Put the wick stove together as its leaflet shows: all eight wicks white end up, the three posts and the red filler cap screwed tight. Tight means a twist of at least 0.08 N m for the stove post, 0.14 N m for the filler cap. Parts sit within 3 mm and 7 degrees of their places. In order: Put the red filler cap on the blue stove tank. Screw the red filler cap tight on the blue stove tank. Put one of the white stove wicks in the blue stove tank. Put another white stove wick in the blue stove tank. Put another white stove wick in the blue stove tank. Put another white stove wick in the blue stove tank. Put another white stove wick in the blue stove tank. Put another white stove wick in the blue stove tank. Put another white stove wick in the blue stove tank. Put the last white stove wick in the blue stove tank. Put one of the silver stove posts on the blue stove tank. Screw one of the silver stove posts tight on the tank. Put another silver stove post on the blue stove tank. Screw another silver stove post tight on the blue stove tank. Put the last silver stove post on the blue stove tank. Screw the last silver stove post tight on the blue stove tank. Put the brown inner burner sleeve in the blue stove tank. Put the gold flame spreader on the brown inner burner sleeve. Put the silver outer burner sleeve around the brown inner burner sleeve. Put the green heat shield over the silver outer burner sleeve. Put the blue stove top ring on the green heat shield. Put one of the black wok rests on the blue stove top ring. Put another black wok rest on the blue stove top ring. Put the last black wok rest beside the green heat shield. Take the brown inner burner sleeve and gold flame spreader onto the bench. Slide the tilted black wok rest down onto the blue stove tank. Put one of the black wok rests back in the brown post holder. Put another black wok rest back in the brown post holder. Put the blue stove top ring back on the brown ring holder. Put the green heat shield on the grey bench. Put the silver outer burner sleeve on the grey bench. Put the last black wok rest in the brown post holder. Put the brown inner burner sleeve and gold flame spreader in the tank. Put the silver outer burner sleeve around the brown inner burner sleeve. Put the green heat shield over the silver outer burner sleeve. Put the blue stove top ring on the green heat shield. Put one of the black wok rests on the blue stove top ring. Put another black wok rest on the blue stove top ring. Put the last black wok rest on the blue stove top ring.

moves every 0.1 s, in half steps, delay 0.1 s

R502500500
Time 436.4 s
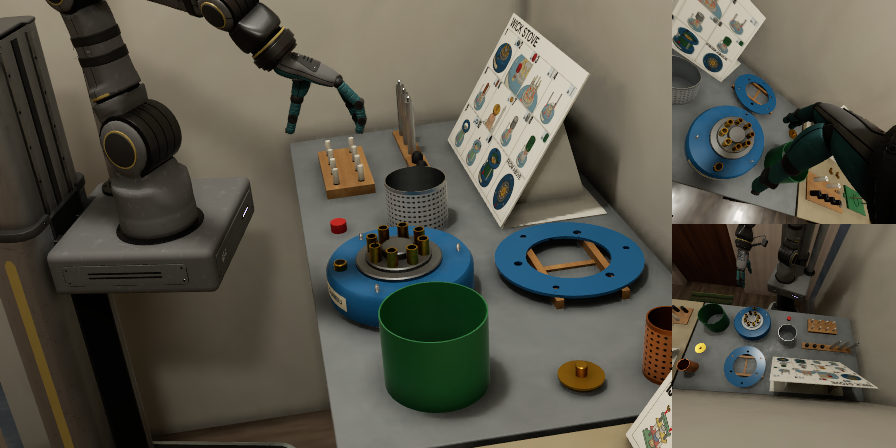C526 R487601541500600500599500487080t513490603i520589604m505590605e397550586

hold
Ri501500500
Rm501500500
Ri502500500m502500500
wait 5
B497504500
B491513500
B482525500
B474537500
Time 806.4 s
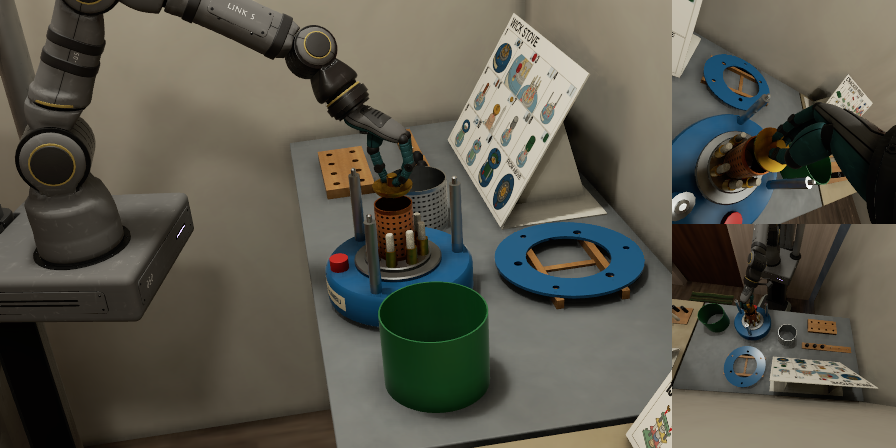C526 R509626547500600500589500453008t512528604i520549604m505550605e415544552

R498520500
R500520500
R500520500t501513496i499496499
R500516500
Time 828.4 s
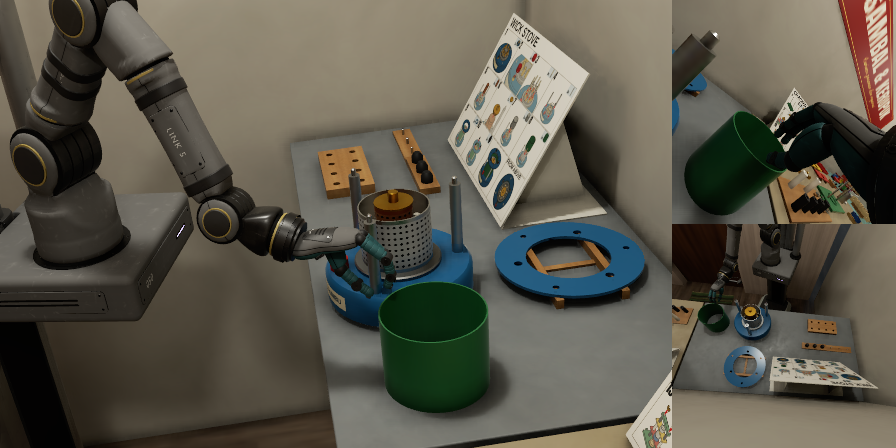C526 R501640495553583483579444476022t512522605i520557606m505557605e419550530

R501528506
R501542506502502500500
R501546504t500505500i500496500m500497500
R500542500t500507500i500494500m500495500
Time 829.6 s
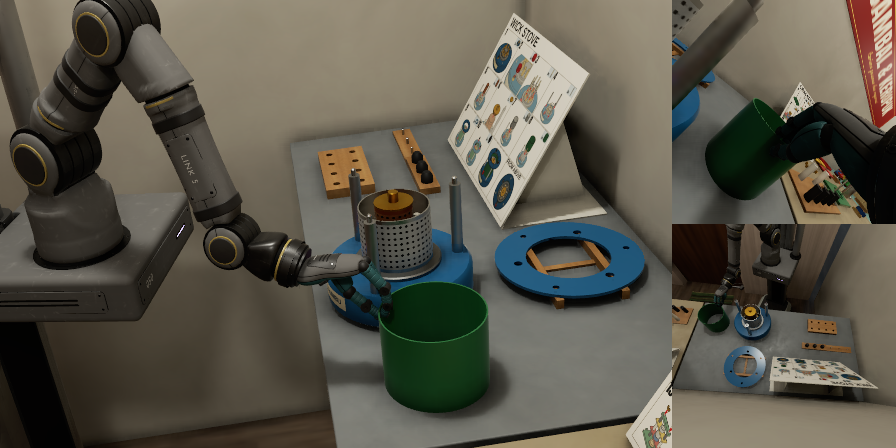C526 R501650496553583483579444474001t512532605i521546606m505546606e426555527

Rt502516495i498492498m500497497
Rt503522491i497489496m499494495
Rt502522491i497488495m499492496
Ri497488495m499492496
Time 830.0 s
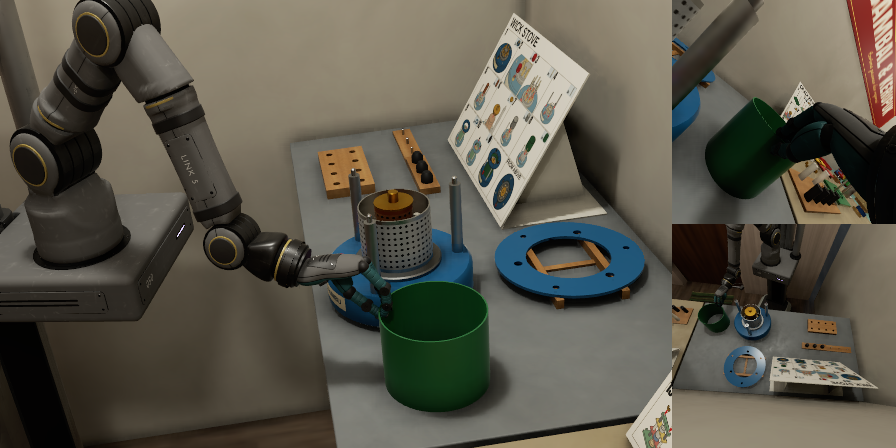C526 R501650496553583483579444474000t512535604i520545606m505545605e426556527

Rt503519492
Ri498490496m499490495
Rm499490494
hold
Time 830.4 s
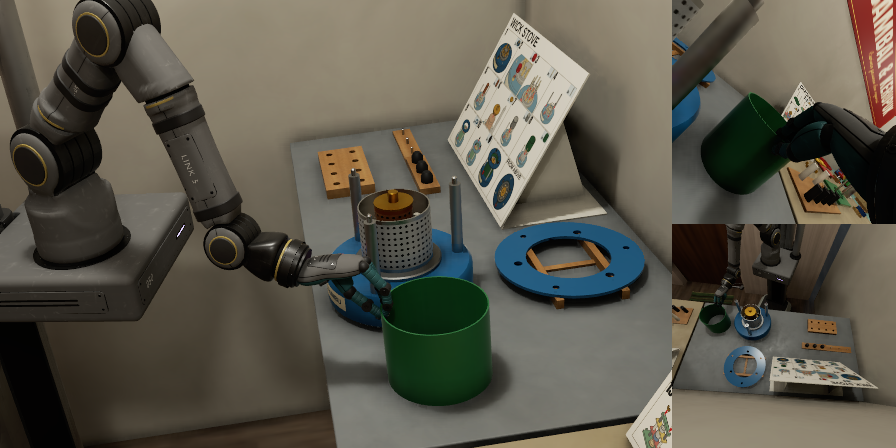C526 R501650496553583483579444474000t511535604i520544606m505546606e426555527

R500498498
R498496498
hold
hold
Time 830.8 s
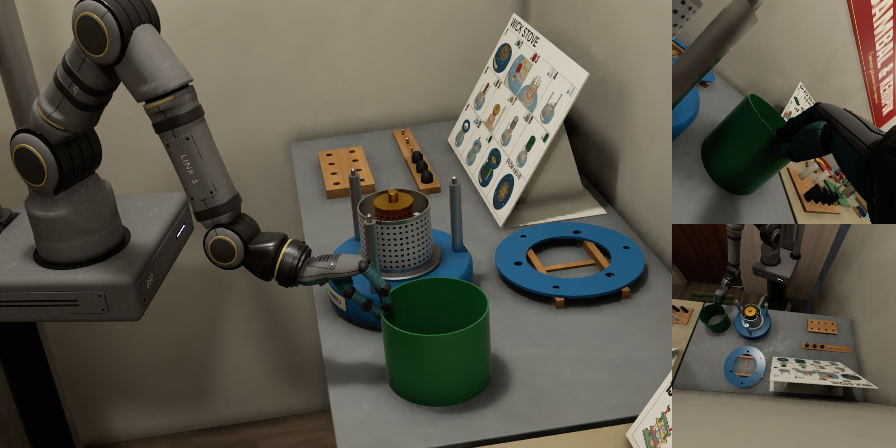C526 R501650496553583483579444474000t511535604i520544606m504546605e426555527

hold
R500494500
R500486500
R500478500
R500474500
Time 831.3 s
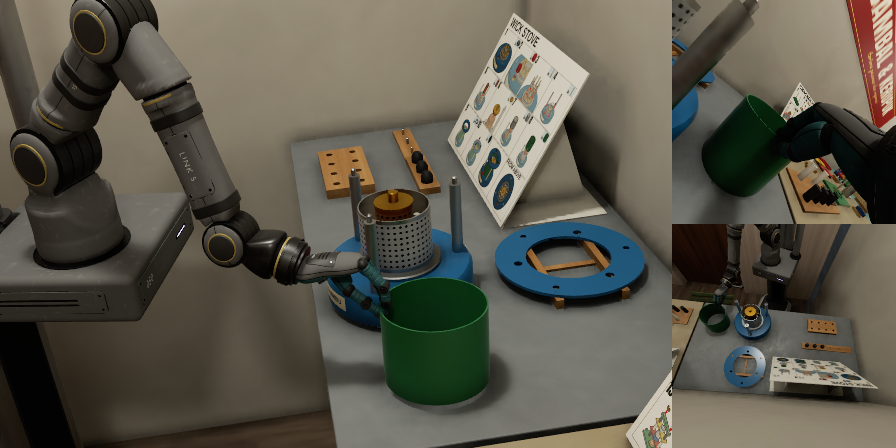C526 R501649496553583483579444474000t511535604i520544606m504546605e426555527

R500470500
R500468500
R500472500
R502476500
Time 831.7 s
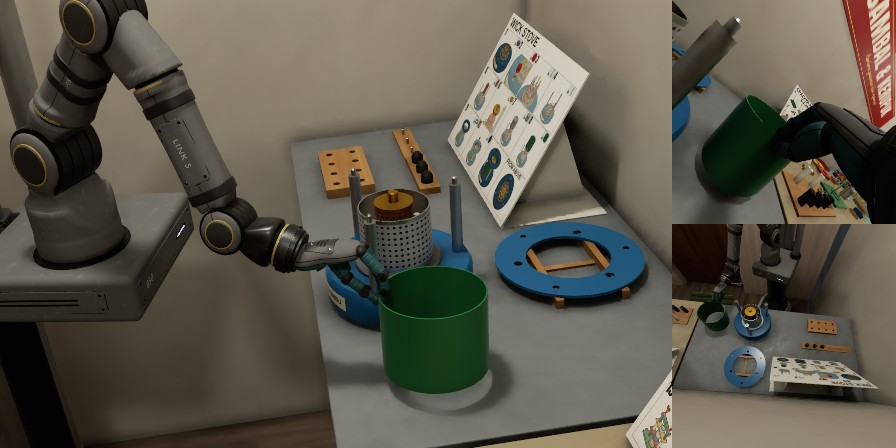C526 R501644496553583483579444474000t511535604i520544606m504546605e422552529

hold
R502490500
hold
hold
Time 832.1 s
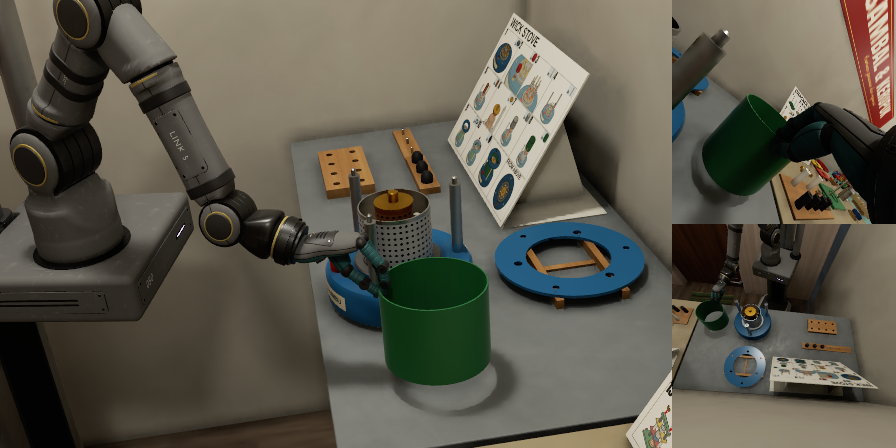C526 R501641496553583483579444474000t511535604i520544606m504546605e421550530

R498498498t506519492i498491496m500489494
hold
hold
hold
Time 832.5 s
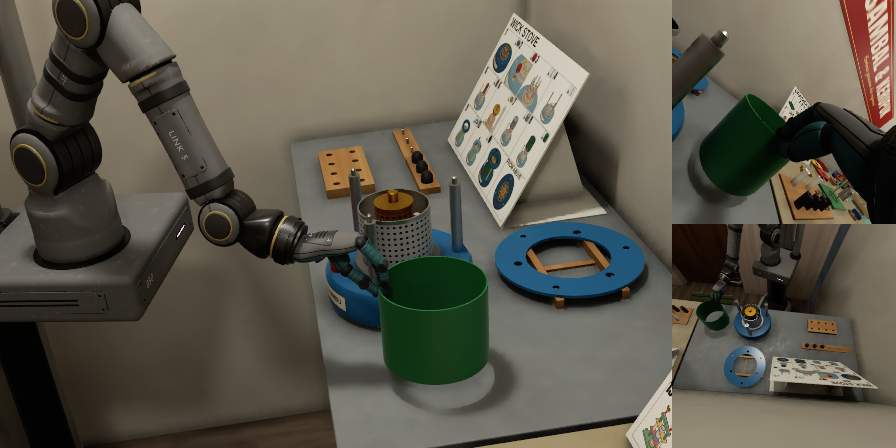C526 R501641496553583483579444474000t512535604i520544605m506546605e420550530

R500486502500498498500
R499474506500496498500
R496458511502492498500
R493448516502490500500
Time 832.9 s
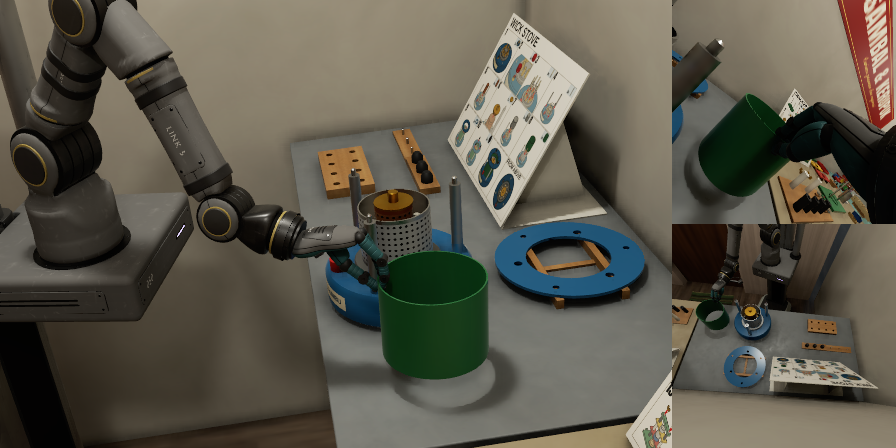C526 R501639497554583484579444476000t512535604i521544605m506546605e419549530

R493434518502488500500
R494424520500486500500
R492414522500484498500
R493406524500482498500
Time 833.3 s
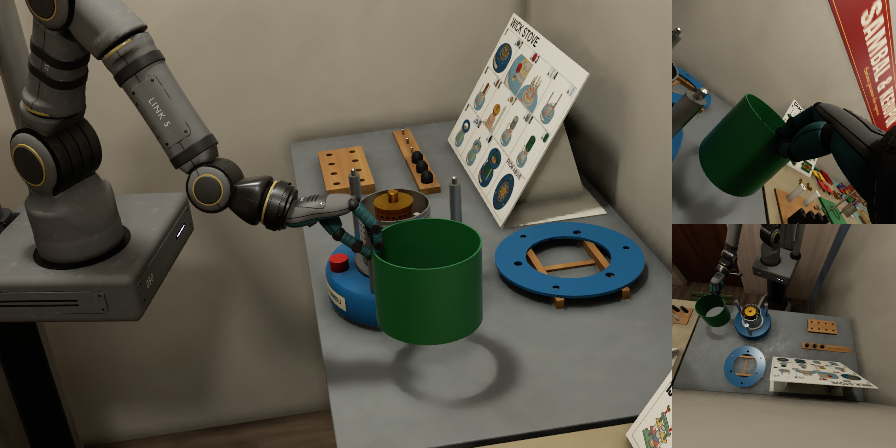C526 R500627500554583488581444481000t512535604i521544605m506546605e411544534

R493404526502482500500
R495406524502482500500
R494416522502484500500
R496426519502484498500
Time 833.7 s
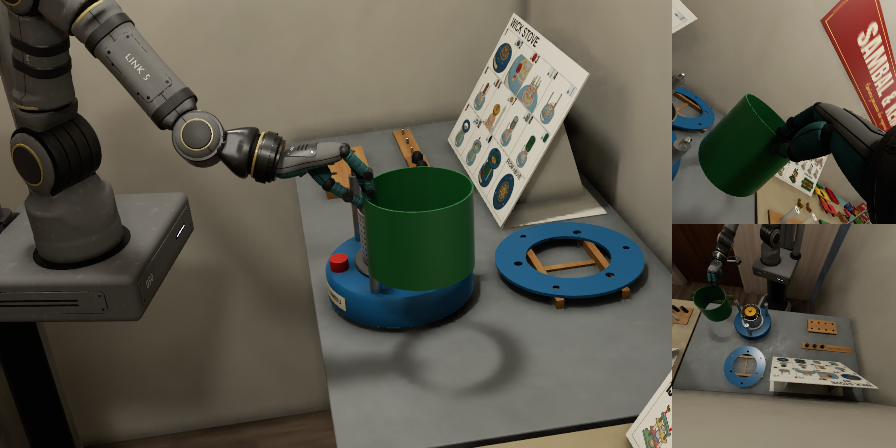C526 R498611505555583495582444490000t512535604i521544605m506546605e399540540

R496440519502486500500m498488493
R496452519502486500500
R496470521500484500500
R495486526502480498500t506519492m503490494
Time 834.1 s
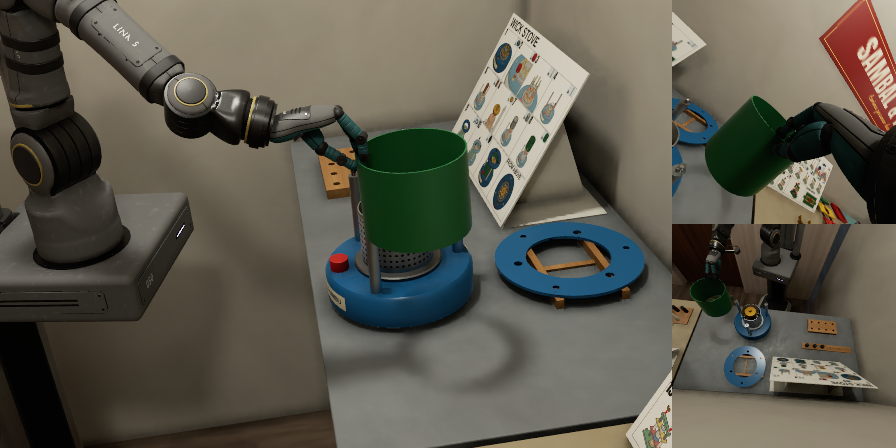C526 R497601509556583500583444497000t511535605i521545605m501545605e393539544

R496496531502476500500
R495500538502474500500
R495498544502470500500
R496498550502466500500
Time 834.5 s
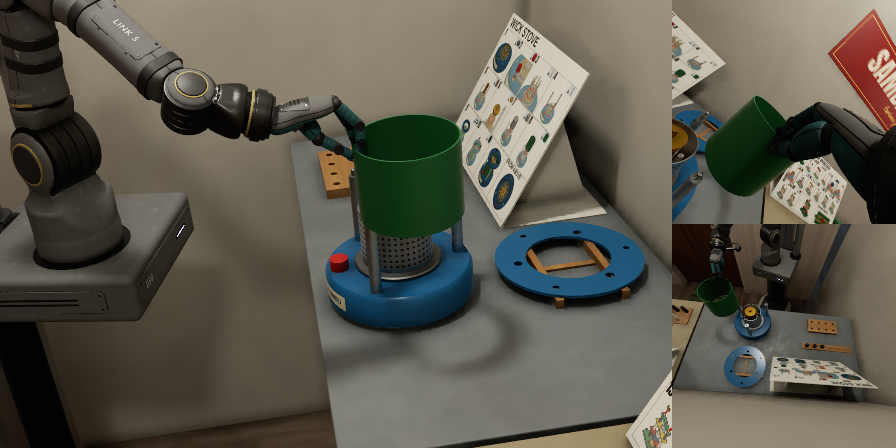C526 R496600515555583509583444508000t513535605i521545606m506545605e393538545

R497498554502464500500
R499500555502462500500
R501498553502464500500
R502498549502468500500
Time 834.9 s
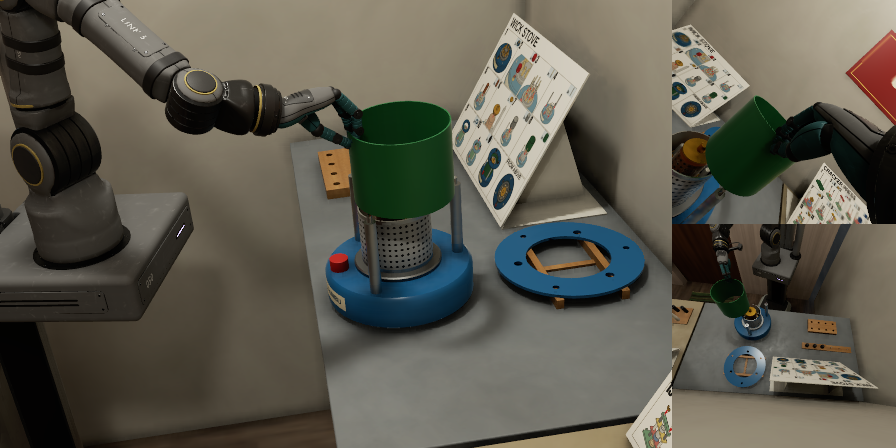C526 R496600525551583521579445526000t513535605i521545606m506545605e394539544

R503498542502472500500t502519492
R501500536502476500500
R502506530502480500500
R500512522502484500500
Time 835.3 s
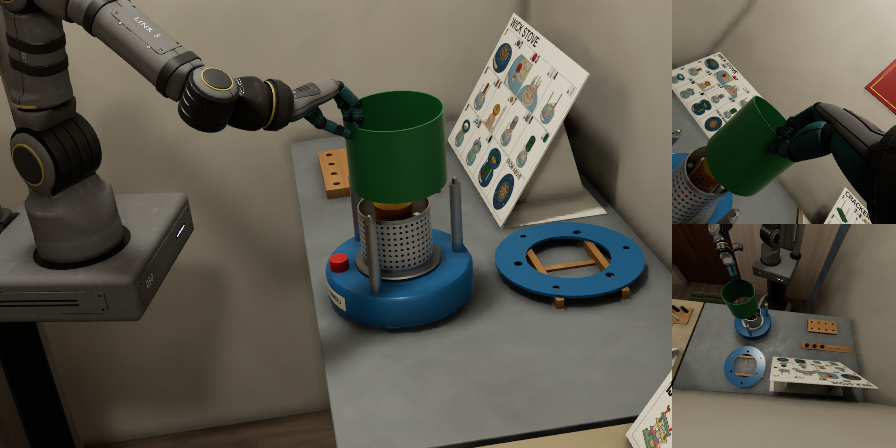C526 R496600533547583530574445538000t513535605i521545606m506545605e397539542

R503526514
R501536506502496500500
R500538502
R500530500
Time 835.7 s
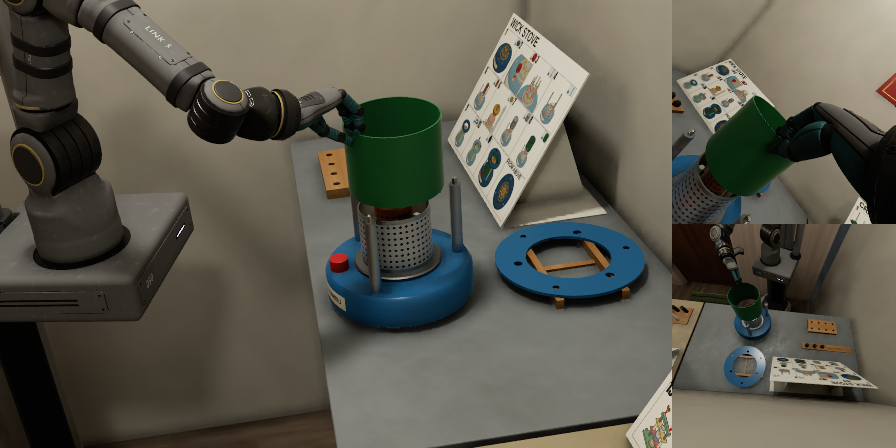C526 R496605536545583533572444542000t513535605i521545606m506545605e400540541

R500518498
R500510498
R500504498
hold
